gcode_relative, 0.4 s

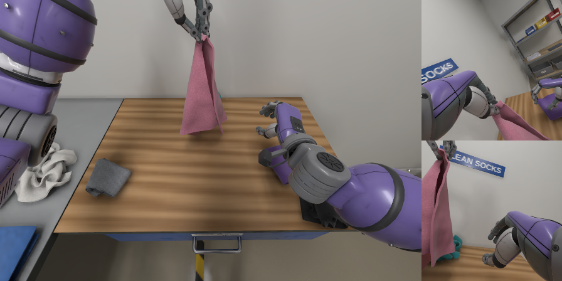R 510 -145 978, 66 27 -70, 75 -31 59, 32, tips 15 23 124, 21 70 125, 4 70 125, -12 71 121. L 568 18 1177, 18 -38 -91, -39 82 -42, 0, tips 17 -37 125, 21 -51 126, 4 -49 123, -12 -47 120. Base. Head 0 50. Camera 166 0 1301, 64 0 -77, 0 -100 0

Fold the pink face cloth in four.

G4 P0
